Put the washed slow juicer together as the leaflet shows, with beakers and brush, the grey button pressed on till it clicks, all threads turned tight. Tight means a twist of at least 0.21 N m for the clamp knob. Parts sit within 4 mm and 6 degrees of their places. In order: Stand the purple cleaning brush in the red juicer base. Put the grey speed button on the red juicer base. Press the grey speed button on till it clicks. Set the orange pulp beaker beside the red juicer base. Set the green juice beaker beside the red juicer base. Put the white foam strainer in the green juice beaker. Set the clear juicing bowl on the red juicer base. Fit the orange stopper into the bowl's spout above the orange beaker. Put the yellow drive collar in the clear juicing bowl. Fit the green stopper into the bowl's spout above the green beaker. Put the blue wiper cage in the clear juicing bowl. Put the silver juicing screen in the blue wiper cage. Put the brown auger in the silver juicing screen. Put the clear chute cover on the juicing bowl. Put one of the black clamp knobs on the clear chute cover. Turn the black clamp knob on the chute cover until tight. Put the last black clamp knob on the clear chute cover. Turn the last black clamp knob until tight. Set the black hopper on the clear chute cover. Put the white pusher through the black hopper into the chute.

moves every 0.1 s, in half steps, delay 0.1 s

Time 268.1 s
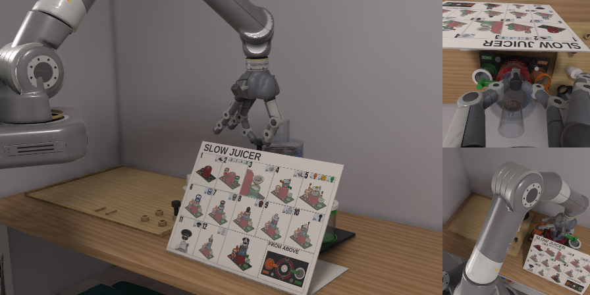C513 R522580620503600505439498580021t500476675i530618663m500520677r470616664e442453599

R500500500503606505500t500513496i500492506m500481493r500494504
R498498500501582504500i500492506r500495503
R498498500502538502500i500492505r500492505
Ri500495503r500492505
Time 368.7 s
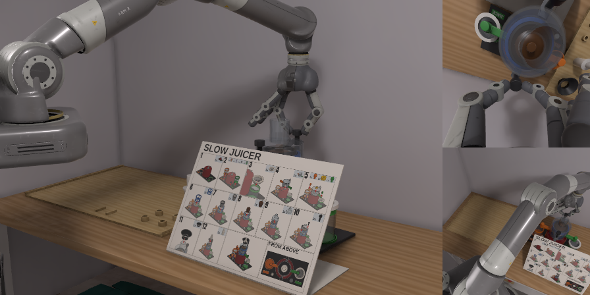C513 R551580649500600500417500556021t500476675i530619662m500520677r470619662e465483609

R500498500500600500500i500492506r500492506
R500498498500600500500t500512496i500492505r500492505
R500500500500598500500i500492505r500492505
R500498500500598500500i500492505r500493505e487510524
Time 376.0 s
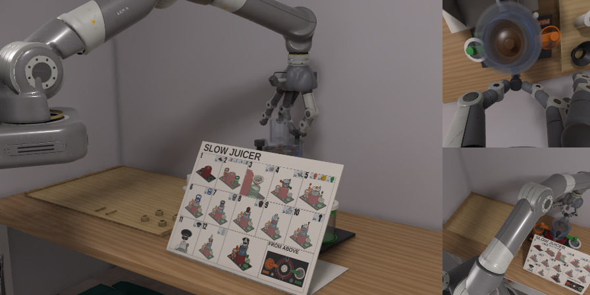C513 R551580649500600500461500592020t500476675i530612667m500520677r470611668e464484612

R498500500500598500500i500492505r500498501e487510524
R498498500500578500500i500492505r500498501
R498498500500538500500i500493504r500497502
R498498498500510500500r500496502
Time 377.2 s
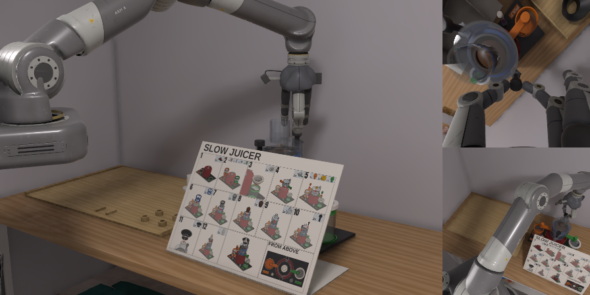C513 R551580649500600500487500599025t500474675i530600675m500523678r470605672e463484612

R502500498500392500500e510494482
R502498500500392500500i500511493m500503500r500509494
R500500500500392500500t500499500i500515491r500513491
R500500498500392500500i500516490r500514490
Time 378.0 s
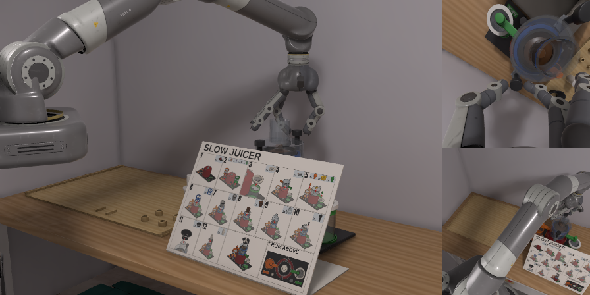C513 R551580649500600500401500510031t500472676i530620661m500526678r470621660e467482605

Ri500504497
Rt500504500m500495500r500505496
R498500500
R498500500500504500500t500504500
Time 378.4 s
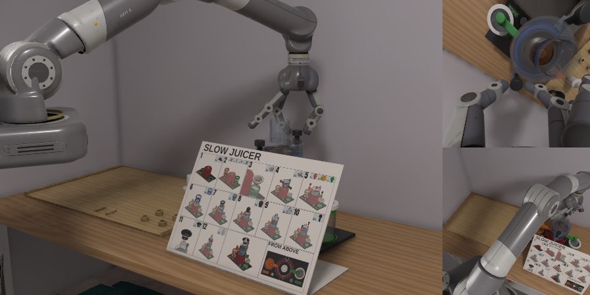C513 R551580649500600500401500511026t500474676i530625657m500523678r470623658e467482605

R500500500500506500500t500504500m500496500
R500500500500514500500t500502500m500496499
R500500500500530500500t500506498i500497503m500489496r500497503
R500500500500550500500t500511496i500493506m500481493r500493506e491502514
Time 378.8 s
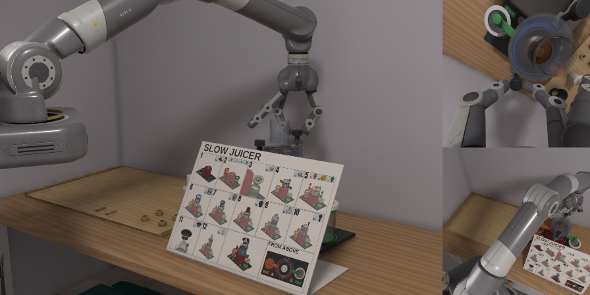C513 R551580649500600500403500524022t500475676i530624657m500521678r470624658e467482606

R500500500500576500500t500512495i500492507m500480492r500493506
R500498500500592500500t500513495i500492506m500480492r500492506
R500498500500596500500i500492506r500492506
R498498500500598500500i500492506r500492506
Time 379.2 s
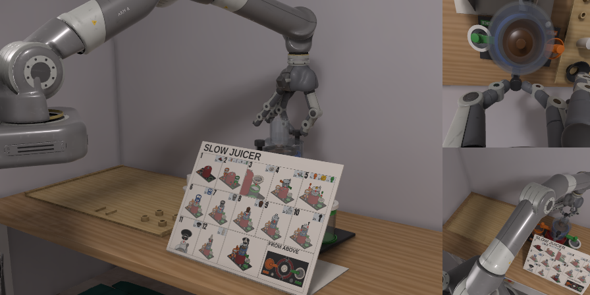C513 R551580649499600500437500578020t500476675i530614665m500520678r470615665e465483610

R498498498500598500500i500492505r500492505e485506523
R498498498500598500500i500492505r500492505
R500498500498598500500
R500498500500578500500i500494503r500493504
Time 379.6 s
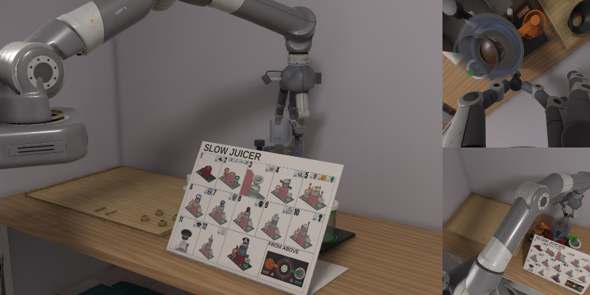C513 R551580649500600500507500600020t500476675i530606671m500520678r470606671e462485615

R498498500500538500500
R498498498500510500500i500495503r500495503
Ri500495503r500496502
hold
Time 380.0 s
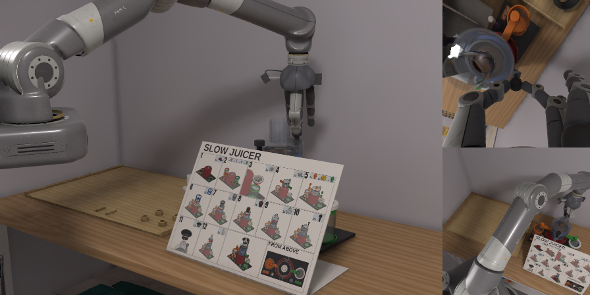C513 R551580649500600500525500597020t500476675i530600674m500520678r470600675e462485615

R500498500500496500500t500507498i500499500m500489496r500499500
R498498500500492500500t500501500i500502498m500499500r500502499
R498498500500470500500t500499500i500503498m500501500
R498498500500430500500t500497500m500502500
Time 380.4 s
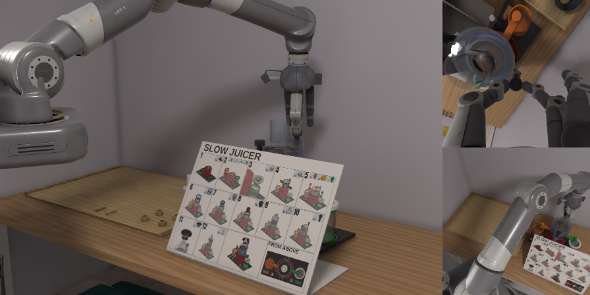C513 R551580649500600500514500599023t500475676i530600674m500522678r470600674e462485615

R500500500500402500500t500496500m500503500
R500500498500392500500e510494482
R500500498500392500500i500502499m500503500r500502499
R500500500500392500500i500512493r500512492
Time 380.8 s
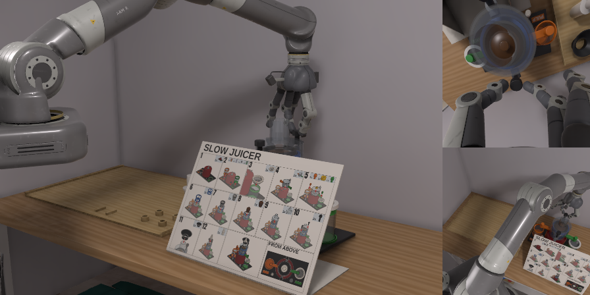C513 R551580649500600500432500573030t500472676i530602673m500525678r470601674e464483610

R500500500500392500500i500516490m500502500r500515490
R500500500500392500500i500516489r500516489
R500500500500414500500i500513490r500513490
R500500500502458500500i500509493r500510492
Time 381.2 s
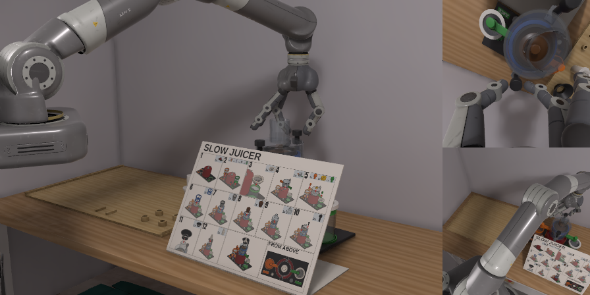C513 R551580649500600500401500515031t500471676i530619662m500526678r470618662e467482605

R500500500502490500500i500506495
R500500500500500500500
hold
Rt500505500m500495500r500501499
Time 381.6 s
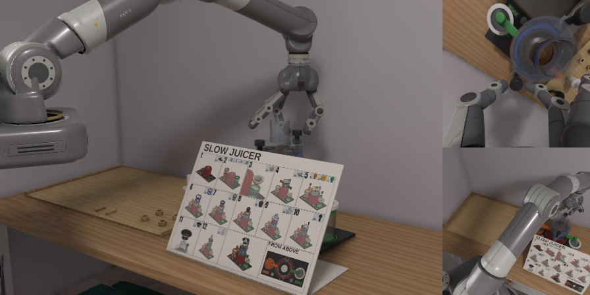C513 R551580649500600500401500510031t500471676i530624657m500526678r470624658e468482605

R500500500500502500500
R500500500500504500500m500495500
R498500500500506500500t500505500m500496500
R498500500500514500500t500504499i500498501m500493498r500498502
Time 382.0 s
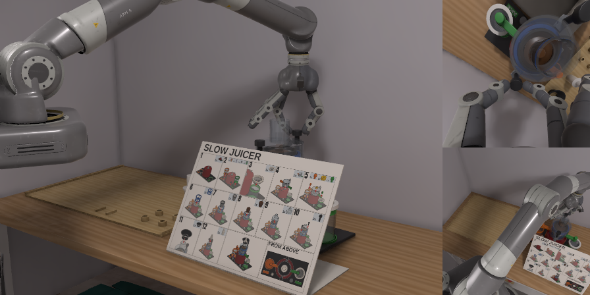C513 R551580649500600500401500513023t500475676i530624657m500522678r470625657e467482605

R500500500500530500500t500509497i500495504m500486495r500494505e493502513
R500500500500550500500t500513495i500493506m500480492r500493506
R500500500500576500500i500492506r500492506
R500500500500592500500t500514495i500492506m500480492r500492506
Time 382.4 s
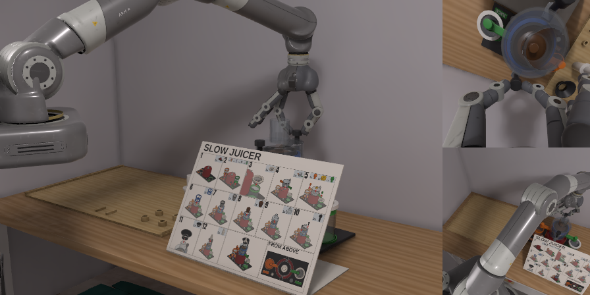C513 R551580649500600500413500550020t500476676i530618663m500520678r470618662e466483608

R500500500500596500500i500492506r500492506
R498498500500598500500i500492505r500492505
R498498500500598500500i500492505r500492505e486506526
R500500500500596500500i500492505r500492505
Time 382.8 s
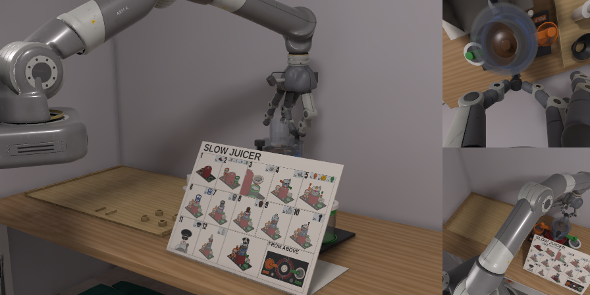C513 R551580649500600500470499595020t500477675i530608669m500520678r470608669e463484612

R500500500498598500500i500492505r500492505
R498498500500578500500i500492505r500492505
R498498500500540500500i500493503r500492504
hold
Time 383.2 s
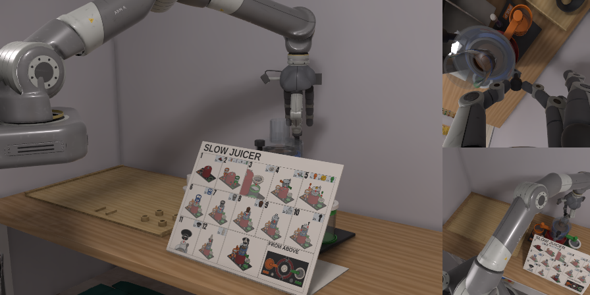C513 R551580649500600500525500597020t500477675i530598675m500520678r470598675e462485616

hold
R498498500500492500500t500511496i500498501m500484494r500498501
R498498500500480500500t500504499i500500501m500494498r500501500
R500500500500446500500t500499500i500501500m500501500
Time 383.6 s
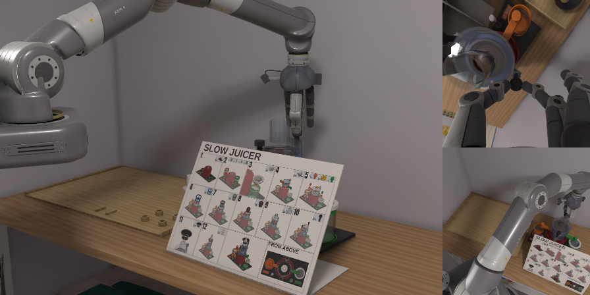C513 R551580649500600500518500598021t500477676i530596676m500521678r470596676e462485615

R500500500500412500500t500498500m500502500
R498500500500394500500t500497500m500503500e510492482
R500500498500392500500t500497500m500503500
R500500500500392500500t500497500
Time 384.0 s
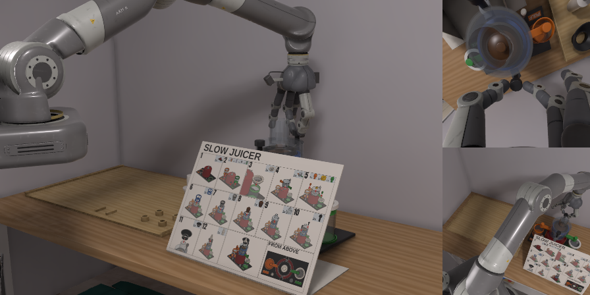C513 R551580649500600500446500584027t500473676i530597675m500524678r470597676e464483611

R502498500500392500500
R500498498500392500500i500512493m500502500r500512493
R500500500500400500500i500517490r500516490e510498484
R500500500500440500500i500516490r500516490
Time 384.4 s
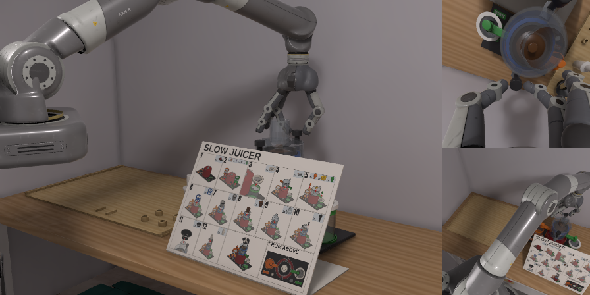C513 R551580649500600500401500514031t500471676i530609669m500526678r470609669e467482606

R500500500500480500500i500516489r500516489
Ri500512491r500513490
Ri500509493
Rt500504500i500504496m500496500r500504496
